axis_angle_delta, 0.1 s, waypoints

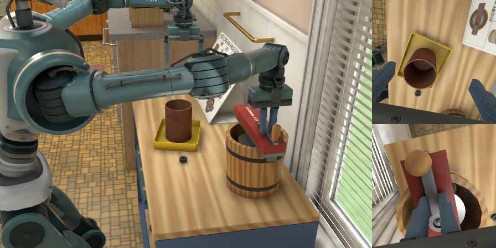R 591 -257 236, -1 -3 -100, -96 27 0, 15. L 584 244 290, 0 0 -100, 92 -38 0, 110. Base. Camera -91 -1069 786, 41 79 -46, 89 -46 1

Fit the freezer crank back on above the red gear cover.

right position: 0.1 -0.1 0.3; rotation: 0.72 -0.65 0.23 1.0; gripper: 0.0
left position: 0.0 0.0 0.1
base: 0.0 0.0 0.0
